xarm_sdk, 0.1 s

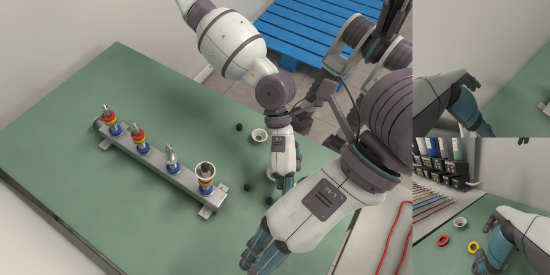R 499 146 49, -21 36 -91, 87 50 0, 28, tips 24 24 133, 25 91 135, 9 54 93. L 729 242 321, 0 0 -100, -100 0 0, 119, tips 21 13 152, 30 -130 154, 6 -130 154. Base. Camera 900 271 794, -35 -43 -83, -77 64 -2
right.set_servo_cartesian([498.8, 145.9, 48.8, -179.8, -24.5, 119.7])
right.set_gripper_position(202)
right.move_thumb(24.0, 24.2, 133.1)
right.move_index(24.5, 91.4, 135.2)
right.move_middle(8.8, 54.3, 93.0)
left.set_servo_cartesian([729.3, 242.3, 321.0, 179.9, 0.0, -90.0])
left.set_gripper_position(850)
left.move_thumb(21.3, 13.5, 151.9)
left.move_index(30.0, -129.6, 153.6)
left.move_middle(5.8, -130.1, 154.5)
base.move(0.0, 0.0, 0.0)

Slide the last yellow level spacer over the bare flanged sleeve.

right.set_servo_cartesian([499.2, 146.8, 33.8, -180.1, -24.5, 120.0])
right.set_gripper_position(206)
right.move_thumb(24.0, 23.9, 133.7)
right.move_index(24.7, 90.9, 135.1)
right.move_middle(8.8, 54.3, 93.1)
left.set_servo_cartesian([729.4, 241.9, 322.6, 180.0, 0.0, -90.0])
base.move(0.0, -0.1, 0.0)
